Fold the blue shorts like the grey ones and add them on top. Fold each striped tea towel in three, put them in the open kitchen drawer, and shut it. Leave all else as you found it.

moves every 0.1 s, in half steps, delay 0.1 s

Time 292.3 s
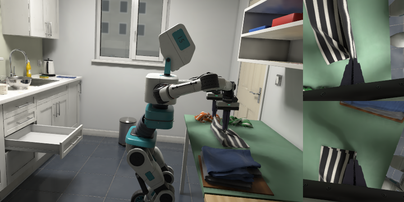C512 R624612607501600500400501500002e577534550 L626612681501600500400501508003e599560749

R541506499500502508500e528508532 L544506500500498508500
R541506499500502508500 L544508500500498508500
R539514499500502508500 L542514500500498508500
R537520500500502508500 L539520499502498508500
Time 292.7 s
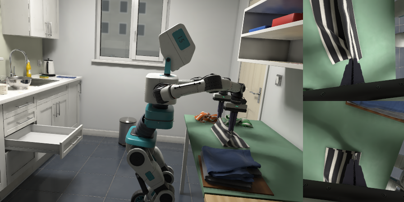C512 R633613607494600501400494502002e583537557 L636613681493600500400493507003e601560743

R535524500500502508500 L537524498502498508500
R535526500500500506500 L535526498500500506500
R535528500500500506500 L535528500500500506500
R533528499498502507500 L535528500500498506500
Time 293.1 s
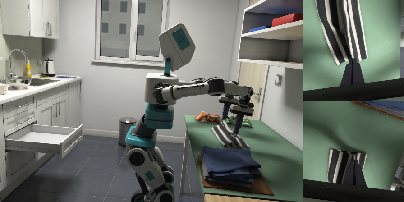C512 R641619607488599501401488502002e589543565 L644619681487599500401487506002e604562736

R533530499500502506500 L535530498500498506500
R533532499500502506500 L533530499502498506500
R529532500500502506500 L531534499501498504500
R527534500 L527536500501500504500
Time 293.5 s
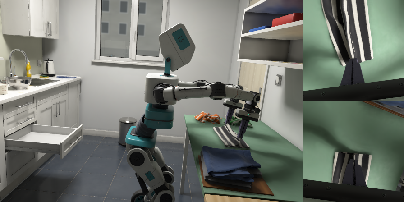C512 R648625607482598501402482504002e594550575 L651625681481598501402481505002e605565727

R523530500499500502500 L523530500
R516522499 L518520497501500502500
R509512502 L510510499
R502504501500500500500
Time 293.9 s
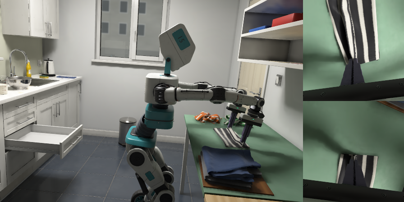C512 R652631607480598501402480504002e596555581 L656631681479598501402479505002e606566720

hold
hold
hold
hold
R502506499 L502510499
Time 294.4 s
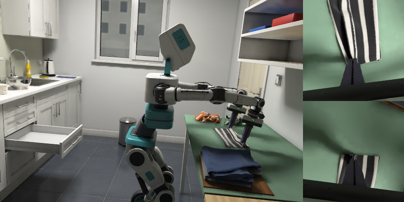C512 R652631607480598501402480504002e596555581 L656631681479598501402479505002e606566720

R504514499 L504518499
R502512499 L504516499
hold
hold
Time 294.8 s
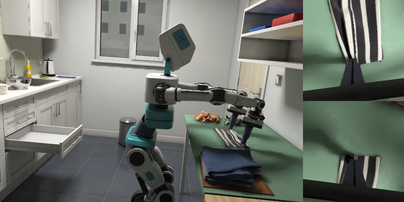C512 R653633607480598501402480504002e596556582 L657634681479598501402479505002e606567719

hold
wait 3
R502500499
hold
hold
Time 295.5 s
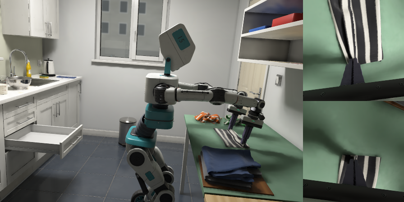C512 R653633607480598501402480504002e596557582 L657634681479598501402479505002e606567719

hold
R504498501499500498510 L504498501499500496510
R509496502500500494517 L508496500500500492518
R511494501499500490500 L511494501500500492500
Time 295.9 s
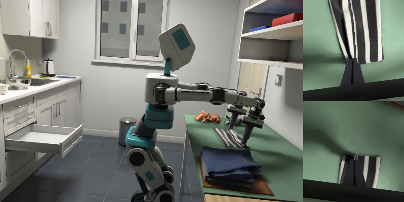C512 R654633607482598501402482504010e596556582 L658634681482598501402482505002e606567721

R510494499499500490500 L510494499500500492500
hold
hold
hold
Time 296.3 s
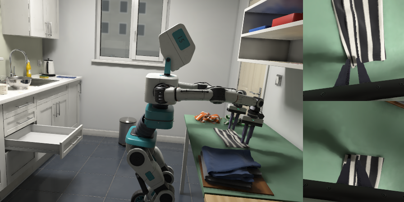C512 R655632607486599500401486504019e595554579 L659633681486599501401486505020e606567722

hold
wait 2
R510500499501500496500 L510500499499500496500
R520500498499500490500 L520500498500500494500
R530500497499500484500 L530500497499500490500
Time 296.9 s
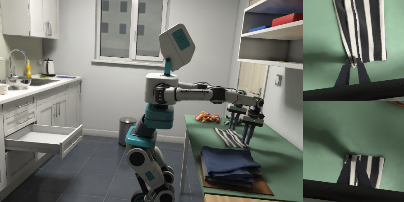C512 R657632607490599500401490504019e595554579 L661633681488599500401488505020e606567721

R536498496499500482500 L535498498499500488500
R530490497499500484500 L531488499499500490500
R523480500500500485500 L522478498499500490500
R515472500501500487500 L516470497501500489500e502476508
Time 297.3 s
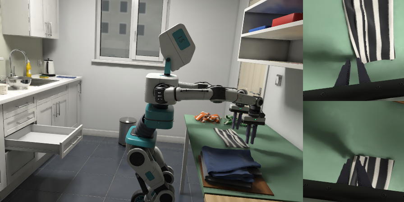C512 R664630606502600500400502504019e594552576 L667631680496600500400496505020e606565720

R508468500499500490500 L510466499500500492500
R496468499 L496468501
R485472498 L483472505
R477474500501500504500 L476472505
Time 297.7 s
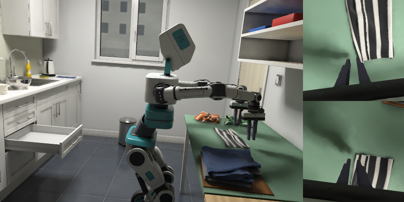C512 R663623606507600500400507504019e593547572 L667624681500600500400500505020e606561724

R475472501 L476472505
R475472501501500504500e490474488 L476472505500500500500
R475474501499500504500 L474474503
R475474499499500504500 L474474503
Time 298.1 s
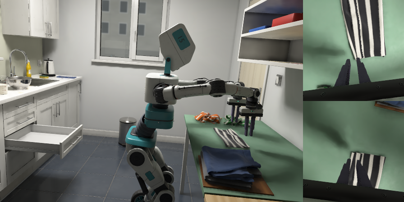C512 R658617606504600500400504504019e590542569 L661618682500600500400500505020e605559731

R475474499501500504500 L476474505
R475474501501500504500 L476472505
R477474500499500504500 L476474505
R480478502499500504500 L480480504
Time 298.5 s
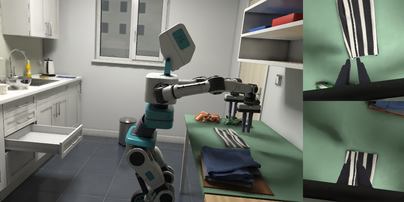C512 R653612606501600500400501504019e588538567 L656612682500600499400500505020e604557735

R485484500 L484486503
R492492500 L492492502
L498496501
hold
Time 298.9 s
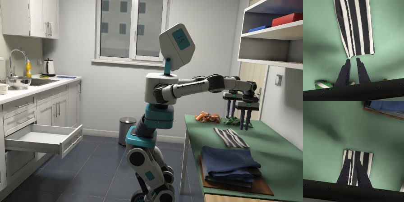C512 R651609607500600500400500504019e587537566 L654610683500600500400500505020e603556737

hold
R496512499500500500497 L493512498500500500496
R492524500500500500491 L487524498500500500490
R488536501 L483536499
R485542504500500500496 L479542498500500500486
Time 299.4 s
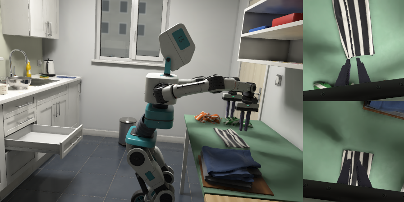C512 R649613606500600500400500504010e587538564 L652613682500600499400500505013e603559738

R481546506 L476546496
R482546503500500500495 L476548496500500500495
R486548502 L480548497e495520512
R488550503 L485548498e496514509
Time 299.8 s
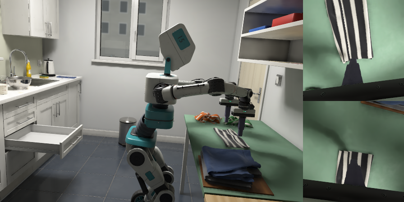C512 R646623607500600500400500504000e587542562 L647623682500600500400500505000e602564742

R494550502 L492550500
R498550501 L498550501
R500542500 L500540500
R500532500 L500532500
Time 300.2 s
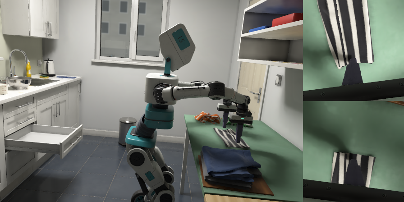C512 R645634608500600500400500504000e588547562 L646634682500600500400500505000e601568742

R500516500 L500516500
hold
hold
hold
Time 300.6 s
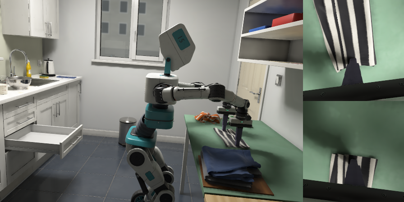C512 R644637608500600500400500504000e589548562 L646637682500600500400500505000e601569742

R504500501 L506500498
R510500499 L510500499
R515500500 L515498500
R518500499 L518498499
R520500498 L520500498
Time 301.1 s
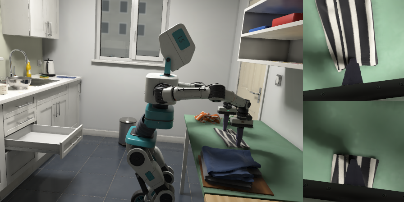C512 R647637608500600500400500504000e590549564 L648637682500600499400500505000e602569740

R518500499 L520500498
R518498499 L520500498
R520498498 L518498499
R520498498 L518498499
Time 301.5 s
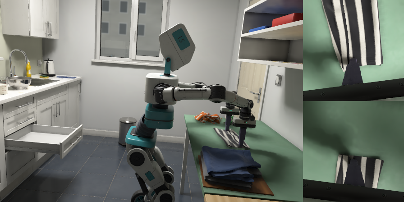C512 R651636607500600500400500504000e591550567 L653637681500600500400500505000e603569737

R519498501 L520496498
R518498499 L520496498
R518498499 L518496499
R516498499 L515498500
